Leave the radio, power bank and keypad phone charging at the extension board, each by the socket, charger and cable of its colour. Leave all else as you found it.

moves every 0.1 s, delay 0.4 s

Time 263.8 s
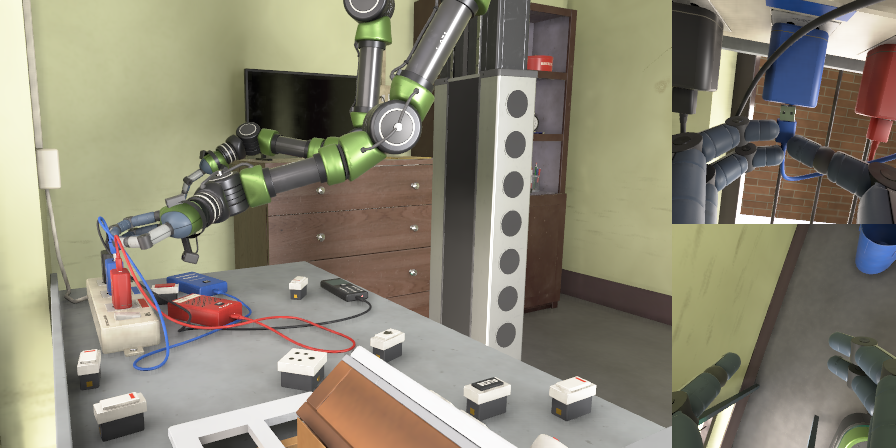C509 R400543627449586506556527578078t500452645i512547647m488547647e521505613 L409542456415526454549507413003t500511628i512488631m488493631e527495506

L500502496
L500502496
L500502496
L501502497
L502502499
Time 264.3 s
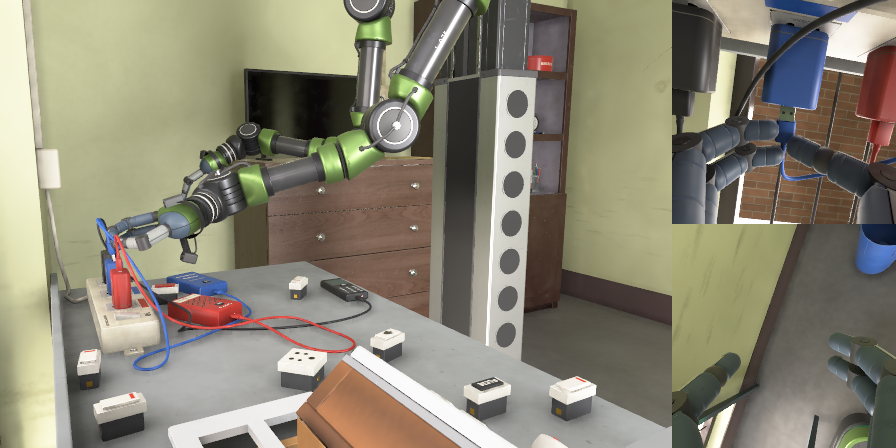C509 R400543627449586506556527578078t500452645i512547647m488547647e521505613 L408543456415527454549507413003t500511628i512487631m488493631e526494506

L503502500
L504502501
L504502502t500476479i500524483m500522482
L504502503
hold
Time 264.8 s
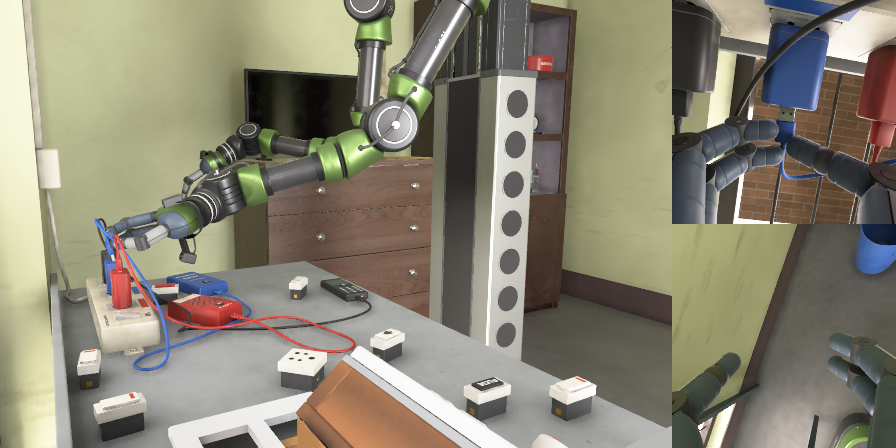C509 R400543628449586506556527578078t500452645i512547647m488547647e521505613 L408543455415527454549507413003t500511627i512487631m488493631e526494506

L503503501
L502503500
L501503498
L501503497
L500503497
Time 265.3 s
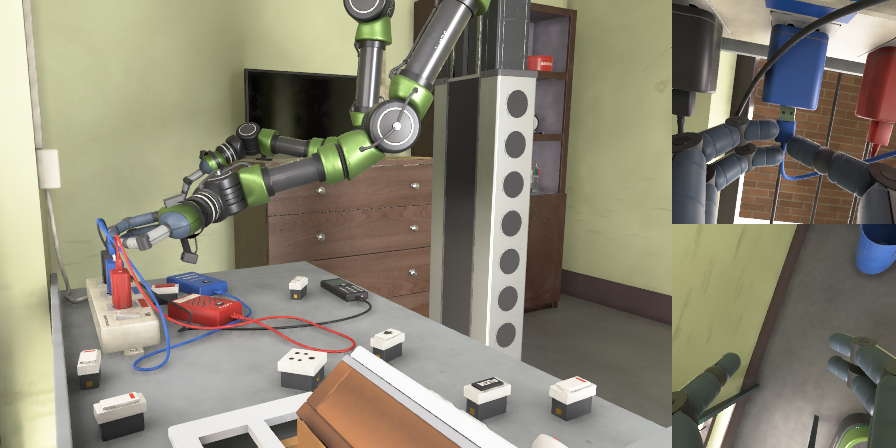C509 R400543627449586506556527578078t500452645i512547647m488547647e521505613 L408543456415527454549507413003t500511627i512487631m488493631e527495506

L500503496
L500503496
L501504497497500503500
L502504498493500505500
L503505499490500507500
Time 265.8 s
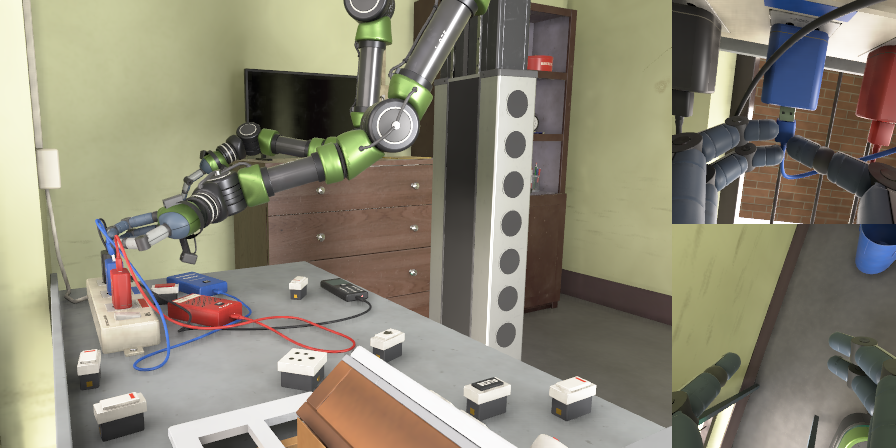C509 R400543627449586506556527578078t500452645i512547647m488547647e521505613 L408543455415527454549507413003t500511627i512487631m488493631e526494506

L504505500490500508500
L504505500492500507500
L504505500
L503505500
hold
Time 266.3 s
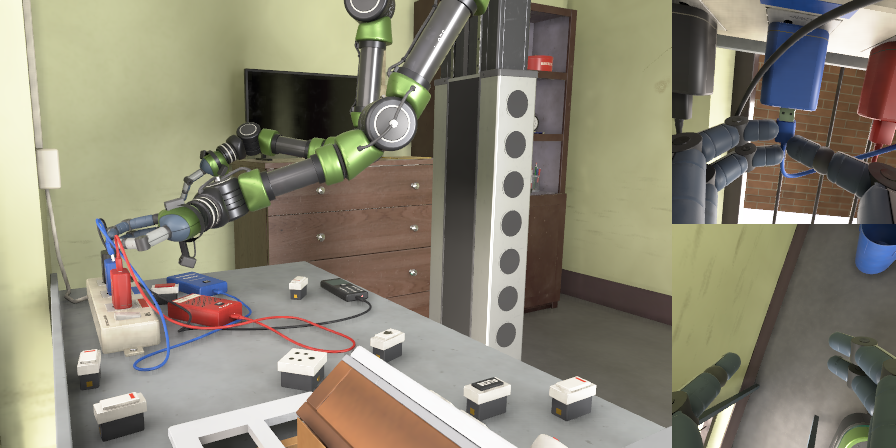C509 R400543628449586506556528578078t500452645i512547647m488547647e521505613 L408543455414522453549505413003t500511627i512487631m488493631e525494506

L503504499499500500500
Li500524482m500523481
hold
hold
L502502498504500497500
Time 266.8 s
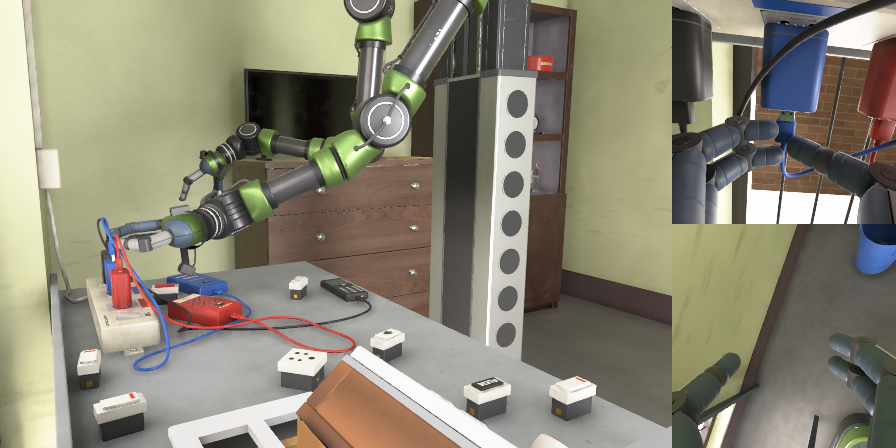C509 R400543627449586506556527578078t500452645i512547647m488547647e520505613 L408543456413512452549501413003t500511627i512487631m488493631e522492506

L502500498508500494500
L502498498510500491500
L502497499510500491500
L501498500507500494500
L502500500
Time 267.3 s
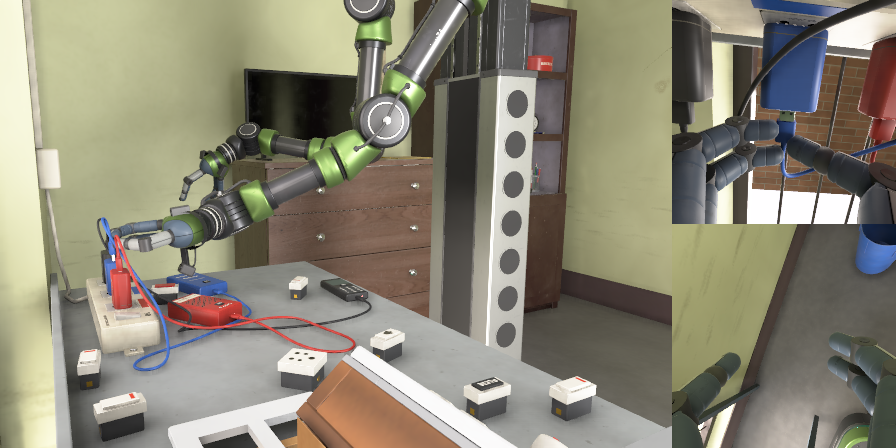C509 R400543627449586506556527578078t500452645i512547647m488547647e520505613 L408543456413512452549501413003t500511627i512487631m488493631e523492506

hold
L501501499
hold
L500501498
L500501497
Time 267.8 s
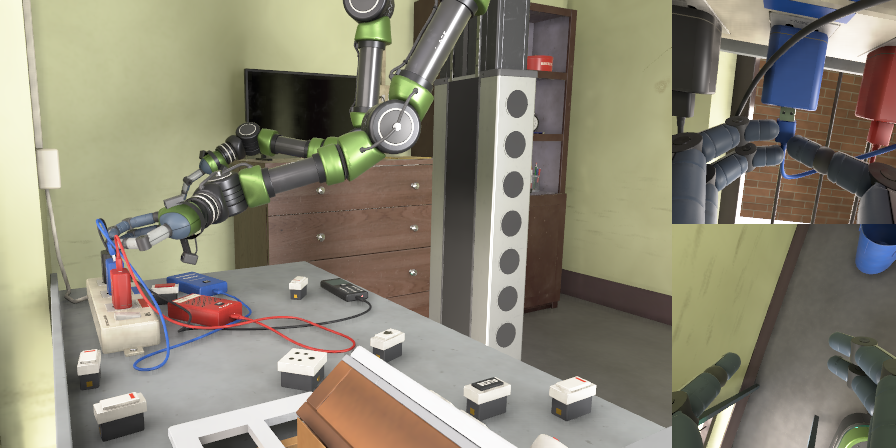C509 R400543627449586506556527578078t500452645i512547647m488547647e521505613 L408543456415527454549507413003t500511628i512487631m488493631e527495506

L500502496
L500502496
L500502496
hold
L502501498
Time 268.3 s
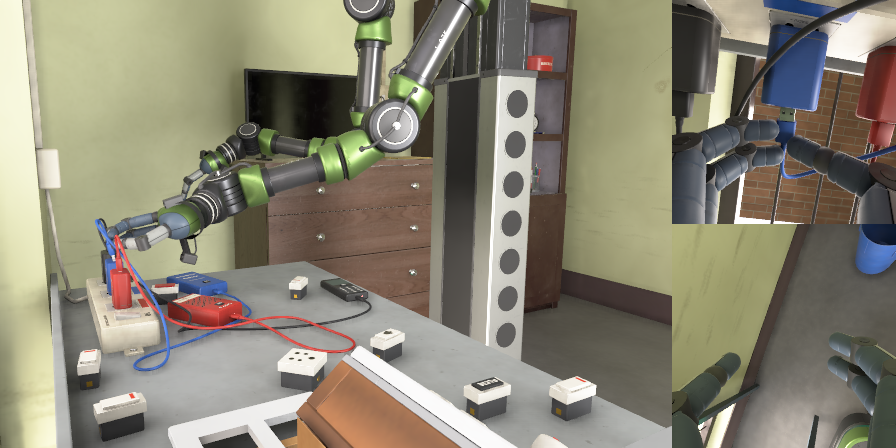C509 R400543627449586506556527578078t500452645i512547647m488547647e521505613 L408543455415527454549507413003t500511628i512487631m488493631e526494506

L503501499
L503501501
L504501502500500500500
L504501503
L504501503
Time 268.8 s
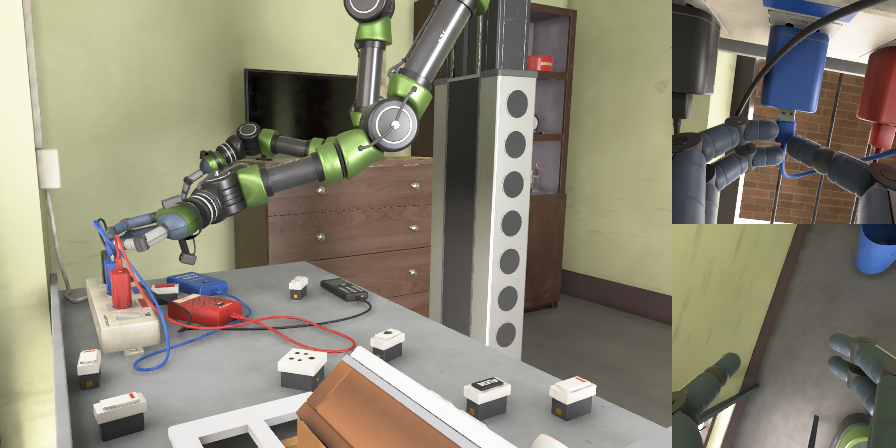C509 R400543628449586506556527578078t500452645i512547647m488547647e521505613 L408543455415527455549507413003t500511628i512487631m488493631e526494506

hold
hold
L502501500
L501501499
L500502497
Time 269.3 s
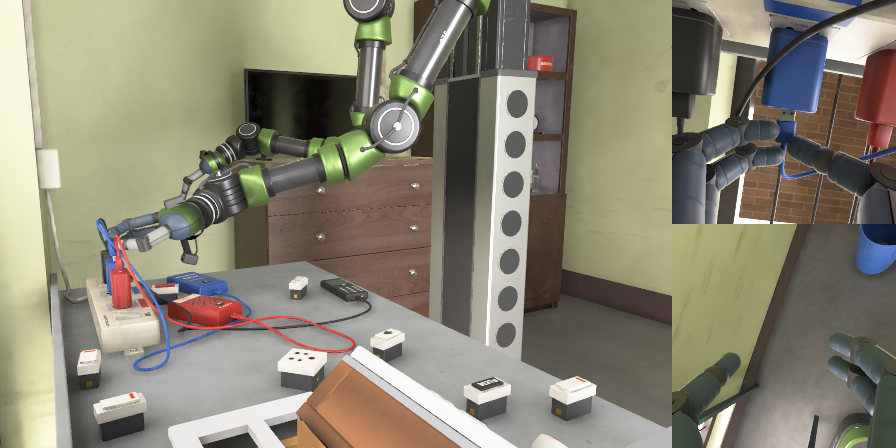C509 R400543627449586506556527578078t500452645i512547647m488547647e521505613 L408543456415527455549507413003t500511628i512488631m488493631e527495506

L500502497
L500502496
L500501496
L500501495
L501502496496500503500
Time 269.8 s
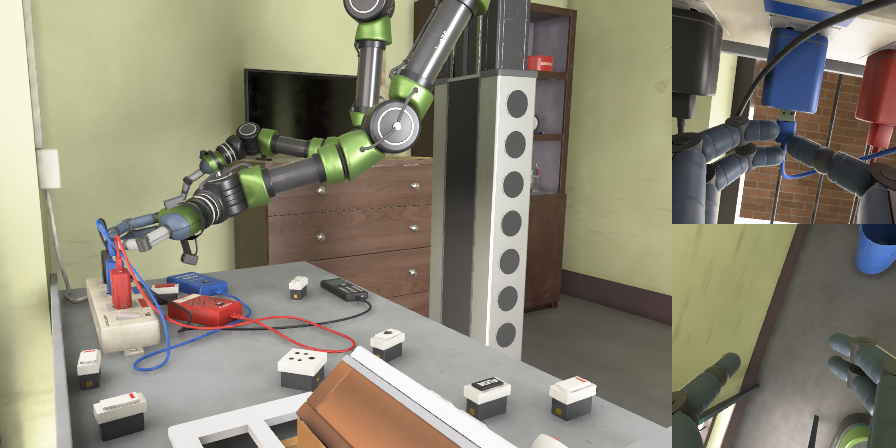C509 R400543627449586506556527578078t500452645i512547647m488547647e521505613 L408543456415527455549507413003t500511628i512488631m488493631e527495506

L502502498493499506500
L503503500490499508500
L503503500489500508500
L503503501491500506500
L503502500
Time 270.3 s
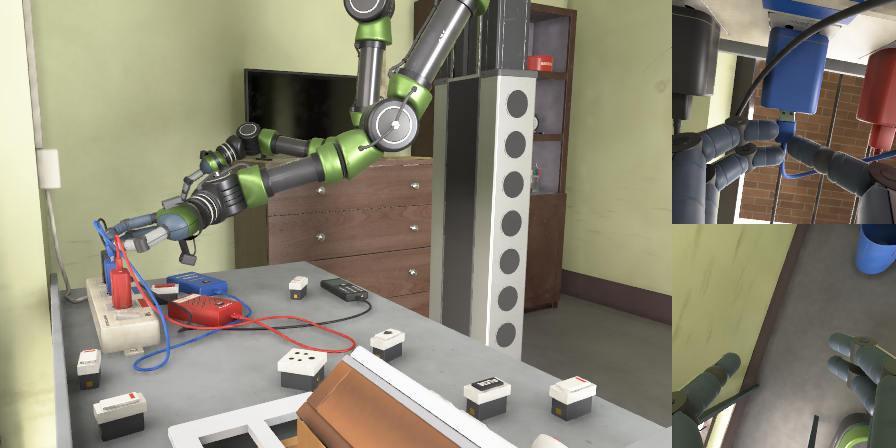C509 R400543628449586506556528578078t500452645i512547647m488547647e521505613 L408543455415526455549507413003t500511628i512487630m488493631e526494506

L503501500
hold
hold
hold
L503502499
